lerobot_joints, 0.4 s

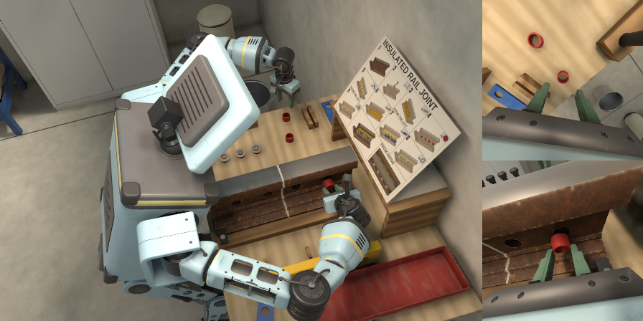R joints 108 38 -98 87 -45 42 -68, 553 -57 106, 0 81 -58, 100 0 0, 32. L joints 118 59 -98 91 -89 84 -117, 534 386 106, 0 -1 -100, -51 86 0, 50. Torso joints 410. Base. Camera 216 -765 1316, 5 61 -79, 96 -24 -12
{"right_j1.pos": 108.2, "right_j2.pos": 38.5, "right_j3.pos": -97.9, "right_j4.pos": 87.5, "right_j5.pos": -44.9, "right_j6.pos": 42.1, "right_j7.pos": -68.1, "right_grip.pos": 29, "left_j1.pos": 118.5, "left_j2.pos": 59.1, "left_j3.pos": -98.0, "left_j4.pos": 90.9, "left_j5.pos": -88.5, "left_j6.pos": 84.0, "left_j7.pos": -117.5, "left_grip.pos": 46, "t1.pos": 410.4, "forward.pos": 0.0, "left.pos": 0.0, "turn_left.pos": 0.0}

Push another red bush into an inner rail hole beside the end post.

{"right_j1.pos": 107.7, "right_j2.pos": 36.6, "right_j3.pos": -97.8, "right_j4.pos": 85.8, "right_j5.pos": -45.1, "right_j6.pos": 41.8, "right_j7.pos": -68.0, "right_grip.pos": 16, "left_j1.pos": 114.8, "left_j2.pos": 58.3, "left_j3.pos": -98.6, "left_j4.pos": 89.5, "left_j5.pos": -90.2, "left_j6.pos": 80.3, "left_j7.pos": -117.7, "left_grip.pos": 46, "t1.pos": 410.3, "forward.pos": 0.0, "left.pos": 0.0, "turn_left.pos": 0.0}
